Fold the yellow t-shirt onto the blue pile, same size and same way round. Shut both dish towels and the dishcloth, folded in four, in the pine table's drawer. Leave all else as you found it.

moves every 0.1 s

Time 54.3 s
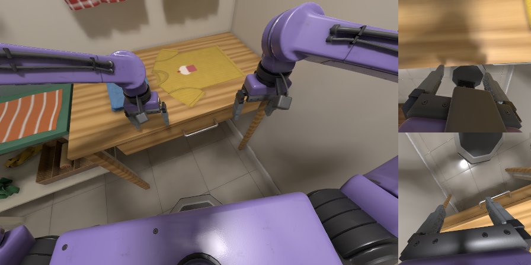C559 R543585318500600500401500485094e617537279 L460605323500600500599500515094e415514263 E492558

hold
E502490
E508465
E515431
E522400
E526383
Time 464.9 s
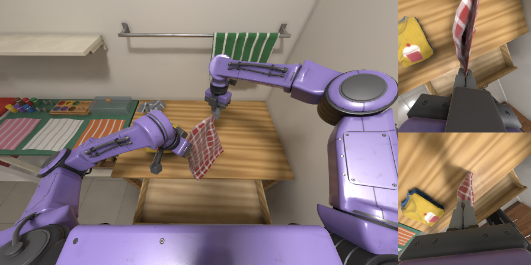C555 R522618354499599487580493440006e580547302 L491616312529593525579492439007e400603289 E500554

R513481486500518506500 L489483507506517500500e485487494
R512483485499518506500 L488483508506517500500e482483493
R512485484499518506500 L487484508506517500500e480482491
R510487484499518506500 L487485508505517500500e481483490
R509490486499515505500 L489487508505514500500e483485491
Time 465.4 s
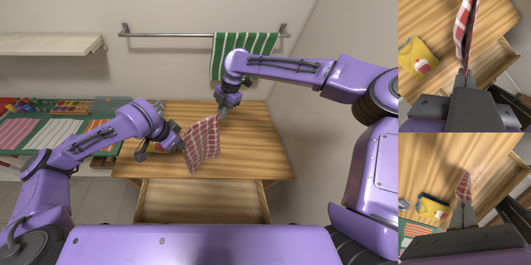C555 R526611348488599488563499422006e591542296 L486609315535591524562497422007e393597286 E500555

R507493489499512503500 L491491506503511500500e486490492
R505496494500507502500 L494495504502506500500e492493495
hold
L498499501
hold
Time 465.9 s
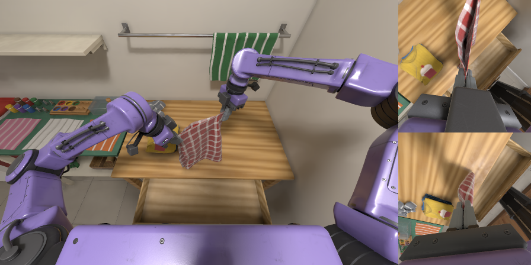C555 R528609345484598490554500416006e596540293 L484607317537590524554500416007e390594284 E500554

hold
hold
hold
hold
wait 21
B499500500
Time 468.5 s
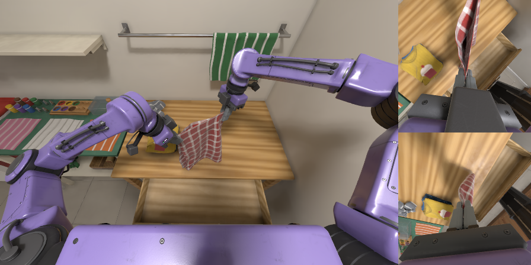C555 R528609345484598490554500416006e596540293 L484607317537590524554500416007e390594284 E500554

B491500500
R501500501 B477500500
B461500500
B449500501
B442500501
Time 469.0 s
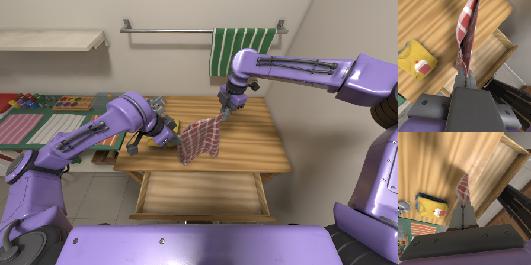C555 R528610344484598489554500416006e596540291 L484607316537590523554500416007e390594283 E500554

B439500501
B442500500
B449500500
B461500500
B476500501
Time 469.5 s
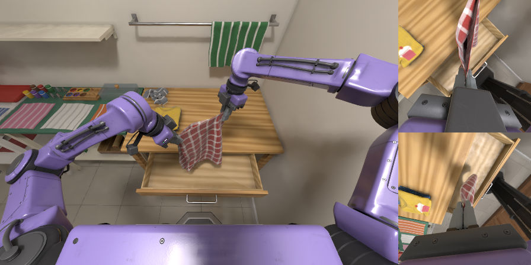C555 R528609345484598490554501416006e596540294 L484607317537590524554500416007e390594285 E500555

hold
hold
hold
hold
hold
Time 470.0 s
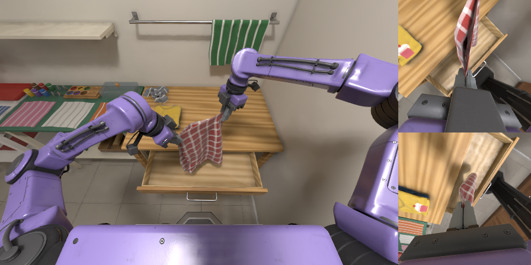C555 R528610344484598489554500416006e596540291 L484607316537590523554500416007e390594283 E500554

hold
hold
hold
hold
hold
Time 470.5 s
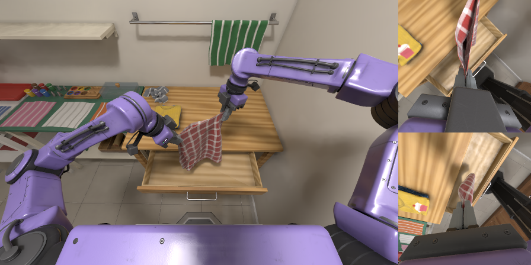C555 R528609345484598490554500416006e596540292 L484607317537590523554500416007e390594284 E500554

hold
R500499499 L500499499500500500500
hold
hold
R500501500 L499500500500500500500
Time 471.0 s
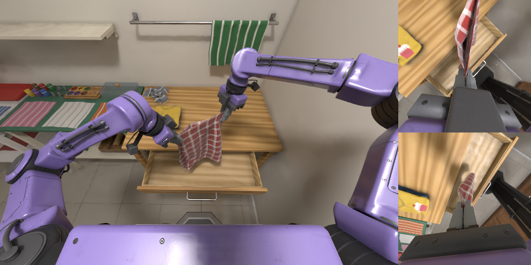C555 R527609344484598490554500416006e596540293 L484607317537590523554500416007e391594284 E500554

R496501496500503500500 L492500500501502500500e491495492
R491501491501506500500 L484500500501505500500e480490483
R483501485501510501500 L472501501502509499500e471483470
R477501481502512501500 L464501501502512499500e464478460
R473502478502514501500 L459501501503514498500e463474452
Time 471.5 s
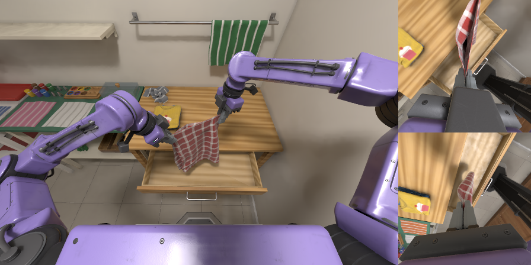C555 R523609340482598492547501412006e595538292 L477607317539589522546501411007e383589277 E500554

R472503477502515501500 L459501501503515498500e467472451
R472503477502516501500 L460502501503515498500e473473452
R473504477502516502500 L461503501503514499500e478475455
R473504477502515502500 L462504500503514499500e483478458
R473506477502514501500 L463505499503513499500e487481461
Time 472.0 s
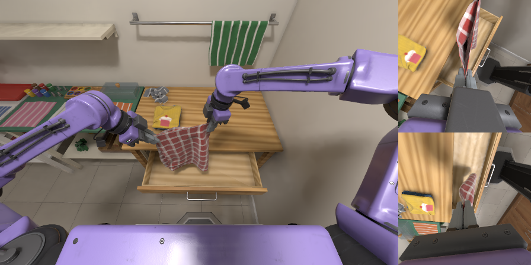C555 R512611331480598499527505404006e591532290 L462609318545588517527504404007e372579259 E500554

R473508477502512501500 L464507498503512500500
R472511478502511501500 L464510498502510500500
R473514478502511501500 L465514497502510500500
R473517478502510501500 L467517496502509500500
R473520478502510501500 L468520495502509501500
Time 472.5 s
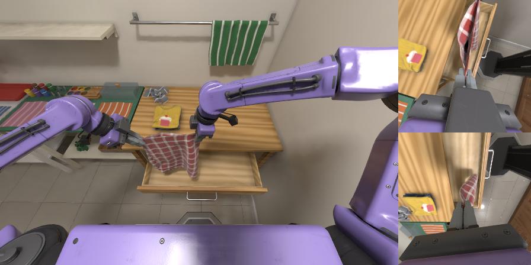C555 R500615322480598505511508401006e581526289 L448612316548587512511508401007e369574245 E500554

R474521478502510501500 L469522494502509501500
R477519481502508501500 L474519495502508501500
R483515486501506501500 L480516495501506501500
R490510492501504501500 L488510497
hold
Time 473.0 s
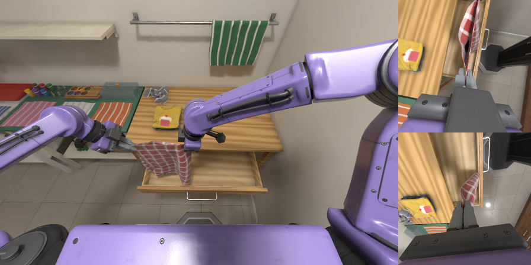C555 R491622315481598509501510400006e569522288 L440619314548587509501510401007e369571238 E500554

L497502500
L498501500500500500500
hold
hold
hold
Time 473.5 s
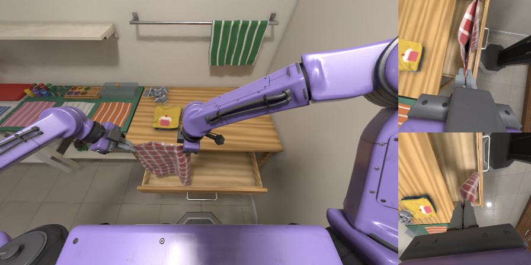C555 R491622314480598510500510401006e568522288 L439620314548587509500511401007e368570238 E500554

hold
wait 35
R501499502501500498500 L498500502
R501497503503501496500 L498500504500499502500
R500495505506501494500e486493493 L498500507500499503500
R500495506507502492500 L498500508500499504500
